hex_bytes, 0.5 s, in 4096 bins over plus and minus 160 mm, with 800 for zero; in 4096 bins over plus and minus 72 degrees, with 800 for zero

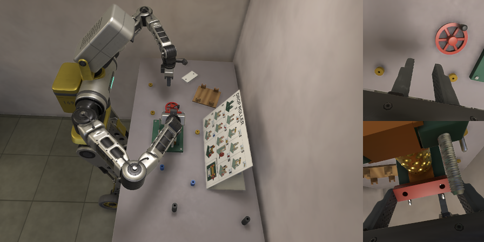R 19 1009 789, 1 60 80, -100 0 1, 84. L -11 1014 1021, 0 100 0, 0 0 -100, 29. Base. Camera 1166, 5 80 59, 100 -6 0

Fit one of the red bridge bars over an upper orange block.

8447FE8388008008001A9800800800800800800BB9800800800
